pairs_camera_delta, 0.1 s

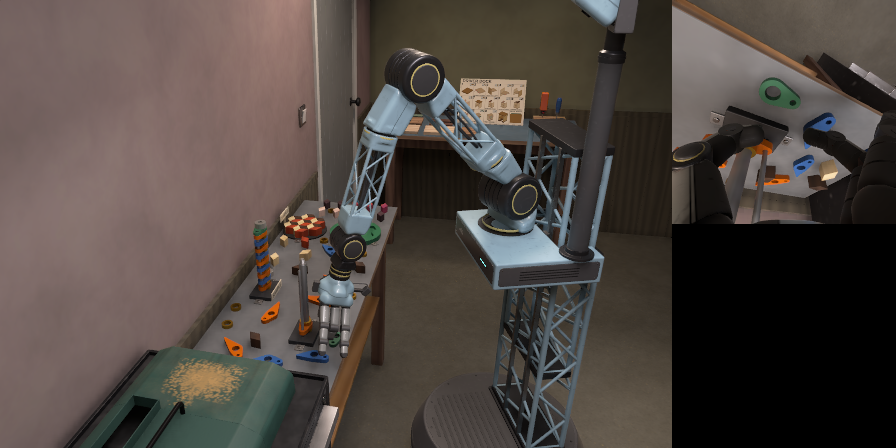R -32 301 1622, -23 90 36, 18 40 -90, 47, tips 0 -36 158, 30 124 158, 0 34 160, -30 124 157. Base. Camera 1017, -2 -90 -43

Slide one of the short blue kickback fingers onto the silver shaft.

position x=-10 y=+30 z=-29 rotation rx=+0.5 ry=+15.8 rz=-0.6 grip=+1 thumb thumb_x=+0 thumb_y=-1 thumb_z=+1 index index_x=+0 index_y=+1 index_z=-1 middle middle_x=+0 middle_y=+0 middle_z=+0 ring ring_x=+0 ring_y=+0 ring_z=+0 | base forward=+0 left=+0 turn_left=+0.0
